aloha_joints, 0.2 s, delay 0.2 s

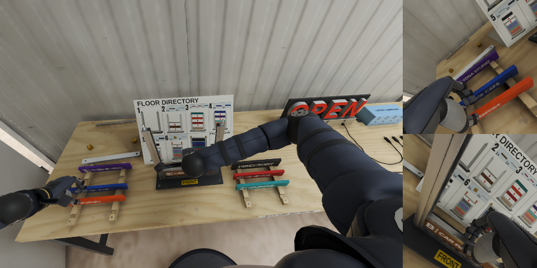R joints 67 29 -104 111 23 -81 105, 478 -74 83, 1 1 -100, 99 -16 1, 6, tips 15 36 124, 23 57 125, 6 56 125, -9 35 64, -21 40 52. L joints 84 72 -123 110 30 -29 66, 477 337 87, 0 0 -100, -98 20 0, 22, tips 15 -28 125, 24 -65 125, 6 -66 125, -10 -40 66, -21 -39 59. Torso joints 730. Base. Head -17 49. Camera 124 -22 699, 63 -19 -76, -29 -96 0
[1.462, 1.254, -2.150, 1.920, 0.520, -0.504, 1.155, 0.23, 0.015, -0.028, 0.125, 0.024, -0.065, 0.125, 0.006, -0.066, 0.125, -0.010, -0.040, 0.066, -0.021, -0.039, 0.059, 1.167, 0.512, -1.822, 1.930, 0.404, -1.419, 1.840, 0.07, 0.015, 0.036, 0.124, 0.023, 0.057, 0.125, 0.006, 0.056, 0.125, -0.009, 0.035, 0.064, -0.021, 0.040, 0.052, 0.730, 0.000, 0.000, 0.000, -0.296, 0.856]

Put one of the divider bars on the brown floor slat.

[1.462, 1.253, -2.150, 1.919, 0.522, -0.504, 1.155, 0.23, 0.015, -0.028, 0.125, 0.024, -0.066, 0.125, 0.006, -0.066, 0.126, -0.010, -0.040, 0.066, -0.021, -0.039, 0.059, 1.166, 0.510, -1.821, 1.926, 0.405, -1.417, 1.839, 0.05, 0.015, 0.034, 0.124, 0.024, 0.058, 0.125, 0.006, 0.057, 0.125, -0.009, 0.034, 0.063, -0.021, 0.040, 0.052, 0.730, 0.000, 0.000, 0.000, -0.296, 0.856]
